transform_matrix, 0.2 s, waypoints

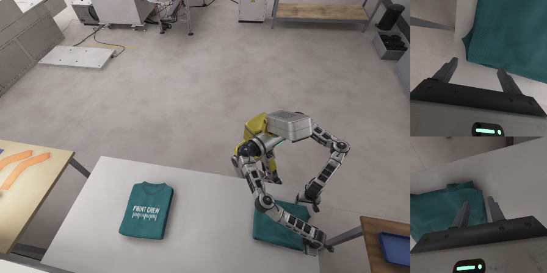R 602 -220 55, 4 -4 -100, 71 -70 5, 41. L 441 -53 88, 9 -2 -100, -70 -71 -5, 90. Base. Camera 493 -719 1391, -52 28 -81, 55 83 -6
right matrix: 0.702 0.711 0.040 0.602 0.712 -0.701 -0.036 -0.220 0.003 0.053 -0.999 0.055; gripper: 0.041
left matrix: 0.705 -0.704 0.088 0.441 -0.705 -0.709 -0.016 -0.053 0.074 -0.051 -0.996 0.088; gripper: 0.090
base: 0.000 0.000 0.000

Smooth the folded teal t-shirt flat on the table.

right matrix: 0.704 0.709 0.036 0.605 0.710 -0.703 -0.034 -0.217 0.001 0.050 -0.999 0.033
left matrix: 0.703 -0.706 0.086 0.441 -0.708 -0.706 -0.018 -0.053 0.074 -0.048 -0.996 0.088
